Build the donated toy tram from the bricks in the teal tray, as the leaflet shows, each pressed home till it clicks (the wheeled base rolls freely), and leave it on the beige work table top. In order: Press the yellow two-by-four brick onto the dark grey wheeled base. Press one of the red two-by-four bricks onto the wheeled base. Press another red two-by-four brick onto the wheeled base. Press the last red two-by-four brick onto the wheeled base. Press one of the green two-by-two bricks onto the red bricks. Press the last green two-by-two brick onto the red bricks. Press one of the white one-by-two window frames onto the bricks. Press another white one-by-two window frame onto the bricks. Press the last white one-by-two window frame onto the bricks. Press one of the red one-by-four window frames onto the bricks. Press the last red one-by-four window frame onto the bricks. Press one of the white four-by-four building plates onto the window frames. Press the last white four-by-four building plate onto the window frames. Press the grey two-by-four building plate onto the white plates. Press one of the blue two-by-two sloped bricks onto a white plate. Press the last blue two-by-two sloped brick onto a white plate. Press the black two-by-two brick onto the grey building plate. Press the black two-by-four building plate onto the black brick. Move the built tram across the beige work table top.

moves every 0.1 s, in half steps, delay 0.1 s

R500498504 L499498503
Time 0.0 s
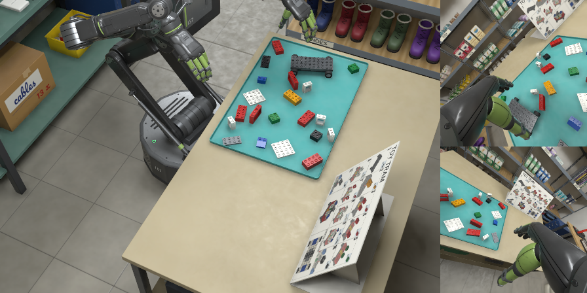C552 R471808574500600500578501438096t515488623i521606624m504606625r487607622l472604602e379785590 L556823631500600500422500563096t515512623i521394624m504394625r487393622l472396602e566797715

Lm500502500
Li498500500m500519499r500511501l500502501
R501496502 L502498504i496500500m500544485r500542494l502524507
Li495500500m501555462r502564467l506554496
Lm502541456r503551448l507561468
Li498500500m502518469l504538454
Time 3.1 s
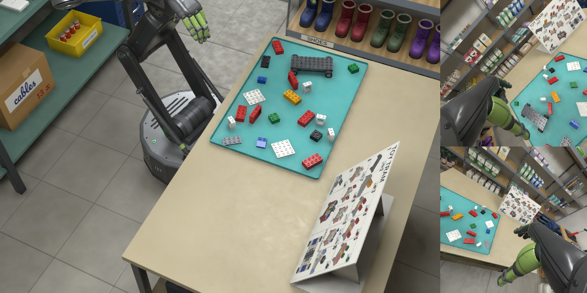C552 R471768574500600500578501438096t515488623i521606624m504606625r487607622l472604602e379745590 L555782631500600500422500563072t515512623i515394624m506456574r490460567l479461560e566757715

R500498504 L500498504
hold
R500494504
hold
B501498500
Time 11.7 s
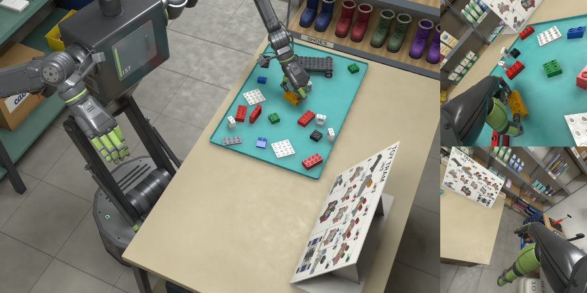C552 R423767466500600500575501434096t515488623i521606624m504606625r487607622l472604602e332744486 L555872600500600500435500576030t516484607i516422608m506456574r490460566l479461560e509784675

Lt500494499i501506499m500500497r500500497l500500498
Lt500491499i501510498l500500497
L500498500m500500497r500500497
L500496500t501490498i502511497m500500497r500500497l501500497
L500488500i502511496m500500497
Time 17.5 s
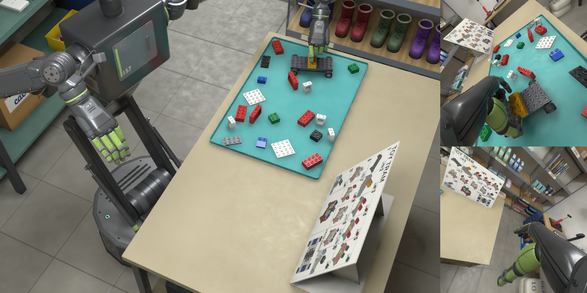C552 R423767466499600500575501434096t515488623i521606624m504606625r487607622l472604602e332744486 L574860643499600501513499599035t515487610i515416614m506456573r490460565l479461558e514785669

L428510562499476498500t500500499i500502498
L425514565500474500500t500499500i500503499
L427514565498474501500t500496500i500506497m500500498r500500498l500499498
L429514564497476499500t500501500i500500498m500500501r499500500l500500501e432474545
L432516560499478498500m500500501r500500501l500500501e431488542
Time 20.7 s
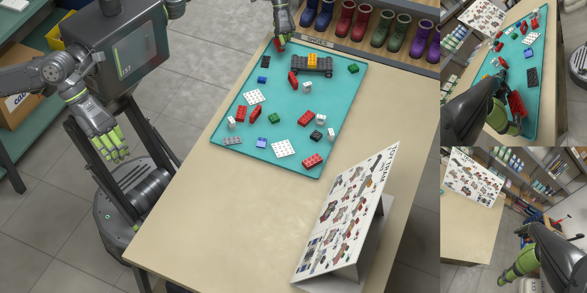C552 R423767466499600500575501434096t515488623i521606624m504606625r487607622l472604602e332744486 L548867668500600500480500598029t515484608i516422609m506456567r490460560l479460554e485777693

L559468417501528502500
L562478418501530502500
L560484421500528500500m500499498r500499499l500499499
L551488429500524500500
L534504451500516500500
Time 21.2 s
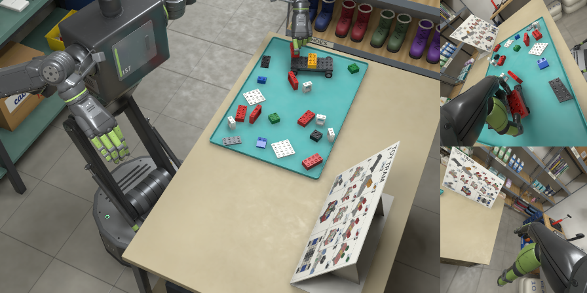C552 R423767466499600500575501434096t515488623i521606624m504606625r487607622l472604602e332744486 L562859648500600500504500600029t515484608i516422609m506456564r490459557l479459552e500780684

L516520476499508498500r499499499l500499499
L503518492499504498500
hold
hold
hold
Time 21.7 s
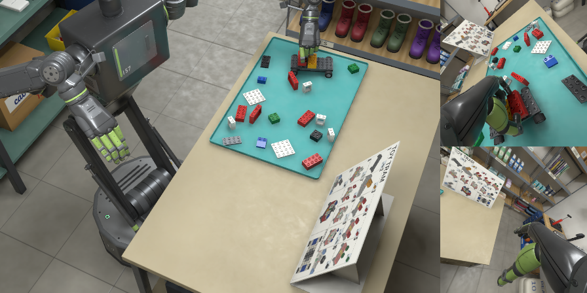C552 R423767466499600500575501434096t515488623i521606624m504606625r487607622l472604602e332744486 L567862641500600499512501599030t515484608i516422609m506455563r490458556l478458551e508782677

hold
hold
hold
L506502498503502501500
L510506498503504503500
L509508496
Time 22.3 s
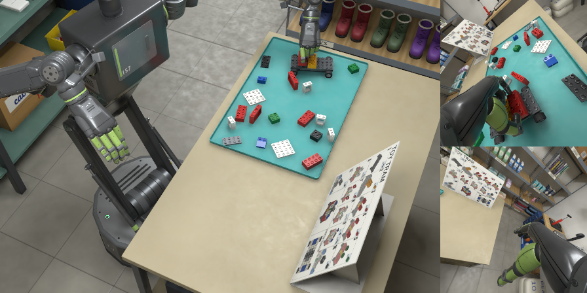C552 R423767466500600500575501434096t515488623i521606624m504606625r487607622l472604602e332744486 L568862641499600500513500599030t515484608i516422609m506455563r490458556l478458551e509782676

L504506498
L501504502
L498502505t501493498i501507498
L497504503t500498500i500503500
L498506501t500499500i500501500
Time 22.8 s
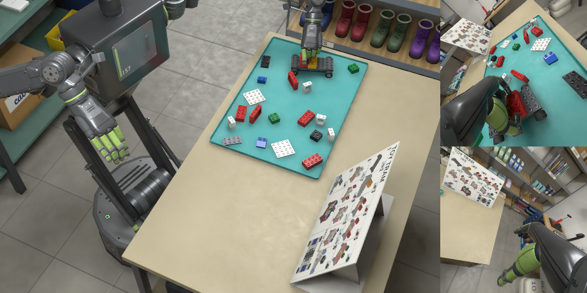C552 R423767466500600500575501434096t515488623i521606624m504606625r487607622l472604602e332744486 L569864641499600501514500599030t515483608i516422608m506455563r490458556l478458551e511783674

L497512499
L497518499t500499500
L498528501
L498536501
L500532500
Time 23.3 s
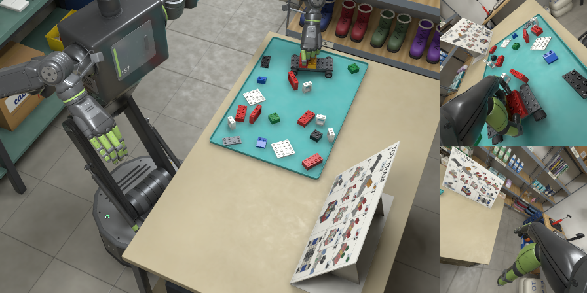C552 R422767466500600500575500434096t515488623i521606624m504606625r487607622l472604602e332744486 L569865641499600500513500599030t515484607i516422607m506455563r490458556l478458551e511784673

hold
hold
Lt501499502
Li500502502
hold
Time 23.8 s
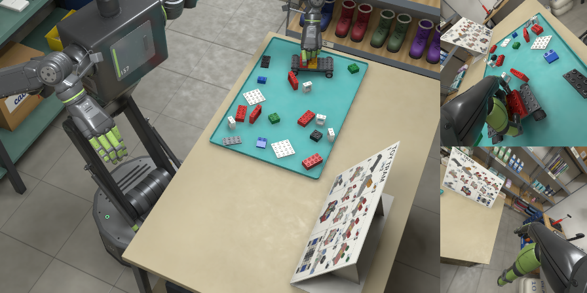C552 R422767466500600500575500434096t515488623i521606624m504606625r487607622l472604602e332744486 L569865641500600500513500599030t515484607i516421607m506455563r490458556l478458551e512784672

Li500503502
hold
L496530500t501500505i499500507
L496518500t501502508i499500508
L498506501t501502508i499498508
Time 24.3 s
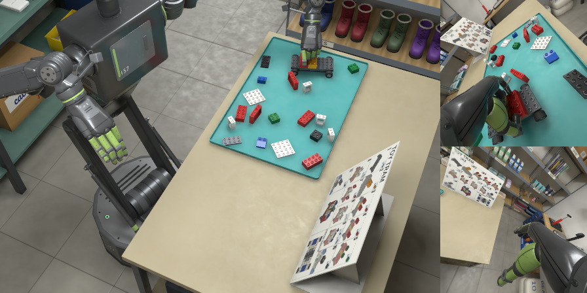C552 R422767466500600500575500434096t515488623i521606624m504606625r487607622l472604602e332744486 L569865641500600500513500599031t515485608i516423609m506455563r490458556l478458551e512784672

L499504503t500501506i499496506
L499506503t499502503i499494504
L498504501i499494503
L498502501t499503501i499494502
L498490501t501505499i500493500m500501505r500501505l501502504
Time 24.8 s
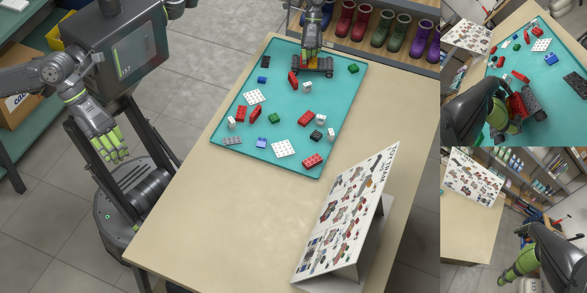C552 R422767466500600500575501434096t515488623i521606624m504606625r487607622l472604602e332744486 L569863641499600501514500599031t514485614i515422615m506455563r490458556l478458551e511783674

L497476499t501501499i500498500m500501511r500502509l501503508
L497474473502486499500t501495498i501506498m500501508r500501506l501502506
L496482443500468500500t501490498i502512498m500500501r500499500l500500501
L495492420500456500500t500500496i500500496m500500503r500500503l500500502
L495500409500448500500t500501499i500498500m500500502r500501502l500501502
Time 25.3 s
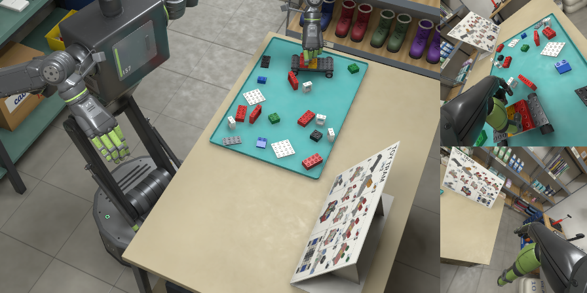C552 R423767466499600500575501434096t515488623i521606624m504606625r487607622l472604602e332744486 L569859634498600501499499600025t515481612i516426614m506457570r490459562l478460557e508781677

L497504404499446498500t500506499i499493498m500500504r500501504
L497504404499446498500t500502500i500499499m500500501r500500501
L497502413499450498500t500503498i500499497
L496502422499454498500t500499499i500501500
L496502428500458500500t500501499i500499499
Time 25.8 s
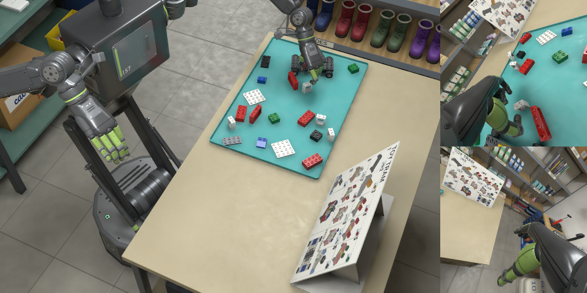C552 R423767466499600500575501434096t515488623i521606624m504606625r487607622l472604602e332744486 L568860610499600501453499588032t515486610i516421611m506457574r490460566l478461559e507781677

L497502430500460500500
L497502430499460498500e530504468
L499502429499458498500
L500502420499454498500
L498504412500448500500
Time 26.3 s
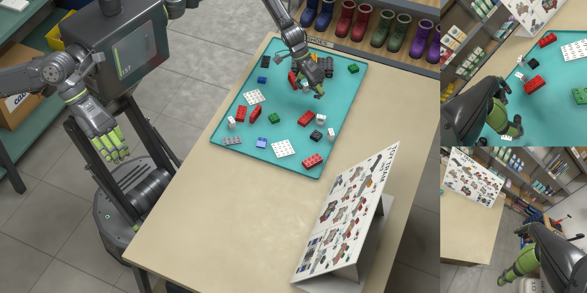C552 R423767466499600500575501434096t515488623i521606624m504606625r487607622l472604602e332744486 L567861590498600500424499565033t515486609i515420610m506457574r490460566l478461559e514783670

L498502406499444498500
L497502404501444497500
L497502404501444497500
L497502404501444497500
L495504405500444500500
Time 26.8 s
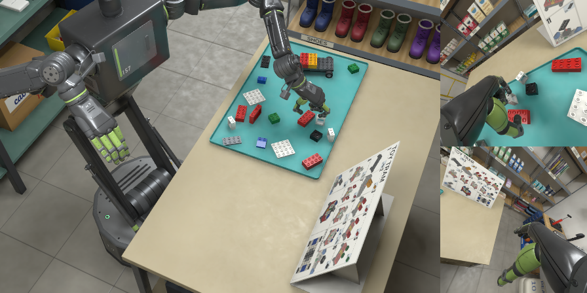C552 R423767466499600500575501434096t515488623i521606624m504606625r487607622l472604602e332744486 L567863565499600499402500521033t515486609i515420610m506457574r490460566l478461559e526789646

L495504405500444500500e514522360
L498504406502446499500e501518355
L498502406501446497500e486520355
L496504406499446498500e470522352
L496506411500450500500e454518352
